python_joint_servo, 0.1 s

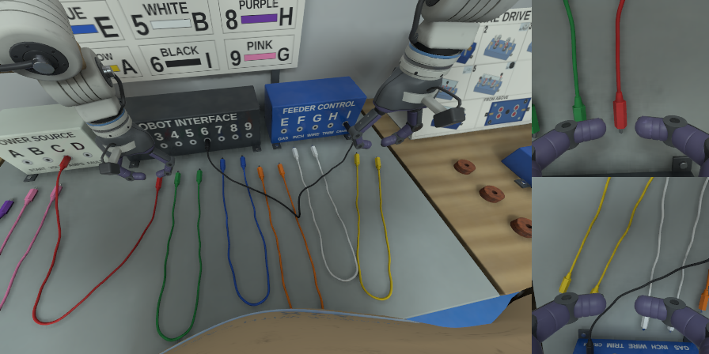R joints 145 36 -120 117 -74 36 75, 349 -273 135, 0 0 -100, 0 100 0, 22, tips 0 -20 130, 0 19 130. L joints 122 18 -118 93 -70 25 73, 431 196 36, 0 0 -100, 0 100 0, 23, tips 0 20 130, 0 -19 131. Torso joints 375. Base. Camera 108 -14 415, 59 -11 -80, -18 -98 0
right.servo_j([2.534, 0.628, -2.098, 2.046, -1.298, 0.636, 1.310])
right.gripper.move(0.022)
right.move_thumb(0.000, -0.020, 0.130)
right.move_index(0.000, 0.019, 0.130)
left.servo_j([2.121, 0.323, -2.065, 1.630, -1.217, 0.435, 1.266])
left.gripper.move(0.023)
left.move_thumb(0.000, 0.020, 0.130)
left.move_index(0.000, -0.019, 0.131)
torso.move(0.375)
base.move(0.000, 0.000, 0.000)

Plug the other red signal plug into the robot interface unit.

left.servo_j([2.065, 0.326, -2.073, 1.639, -1.188, 0.376, 1.279])
left.move_thumb(0.000, 0.021, 0.130)
left.move_index(0.000, -0.020, 0.131)
base.move(0.000, 0.000, -0.001)
